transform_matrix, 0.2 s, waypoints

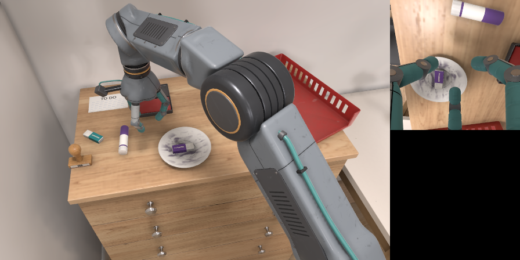R 582 307 118, -1 1 -100, 92 -39 -1, 50, tips 0 -33 147, 28 16 147, -28 16 147. Camera 6 273 682, 67 -11 -74, -18 -98 -1
matrix: 0.390 0.921 -0.007 0.582 0.921 -0.390 0.014 0.307 0.010 -0.012 -1.000 0.118; gripper: 0.050; thumb: 0.000 -0.033 0.147; index: 0.028 0.016 0.147; middle: -0.028 0.016 0.147

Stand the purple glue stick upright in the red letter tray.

matrix: 0.580 0.814 -0.011 0.590 0.814 -0.580 0.025 0.318 0.015 -0.023 -1.000 0.110; middle: -0.029 0.016 0.146
